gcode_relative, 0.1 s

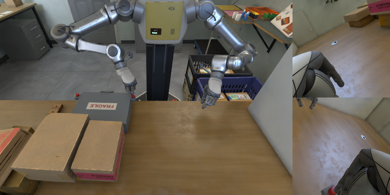R 474 -178 121, 0 0 -100, 81 59 0, 0, tips 23 48 87, 19 50 134, 6 47 80, -10 44 71. L 527 213 94, 13 -23 -96, -98 12 -16, 16, tips 15 -28 134, 16 -73 136, 7 -47 80, -11 -43 72. Base. Camera 1099 -71 682, -72 -3 -69, -3 100 -1

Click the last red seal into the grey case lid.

T1 G91 G1 X0.1 Y-0.1 Z-0.3
T2 G91 G1 X0.0 Y0.0 Z0.0 A0.0 B0.0 C0.0 S16.1
